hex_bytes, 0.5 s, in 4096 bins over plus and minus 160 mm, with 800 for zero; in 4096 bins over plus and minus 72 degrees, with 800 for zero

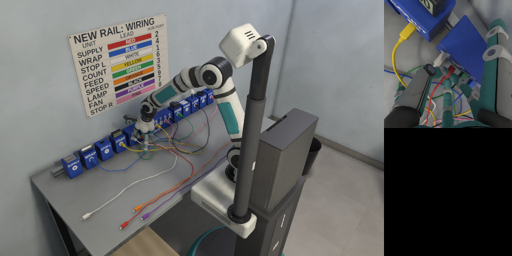R -262 906 1228, -29 92 25, 79 8 61, 9, tips 0 -12 146, 105 -34 136, 6 10 145, -8 10 146, -104 -34 137. Base. Camera 969, 0 57 82, 100 -1 0

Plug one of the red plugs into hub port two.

8677F1827800800800FFF80081D7E478782B8577D97E47E38157F17F8871826840800800800
